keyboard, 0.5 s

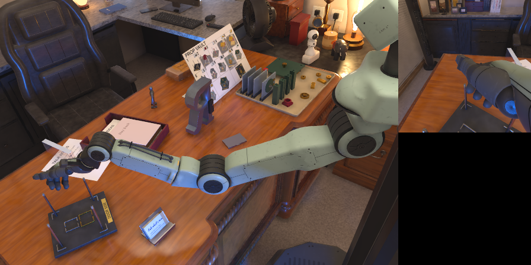R -518 798 659, -38 81 -45, -70 7 71, 0, tips 79 115 95, 30 97 126, 7 101 133, -17 94 127. Base. Camera 983, -5 65 76, 100 8 0

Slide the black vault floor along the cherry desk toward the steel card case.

> a6 f4 w6 i4 q4
